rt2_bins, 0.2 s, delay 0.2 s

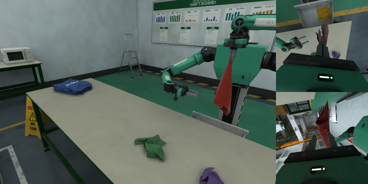R 531 -116 1030, -21 98 -7, -98 -21 1, 40. L 468 41 1286, -1 1 -100, 34 94 0, 2. Base. Camera 1563 296 1459, -67 -64 -37, -69 72 0

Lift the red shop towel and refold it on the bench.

0 128 132 131 128 128 125 162 129 128 128 128 128 156 254 128 128 128
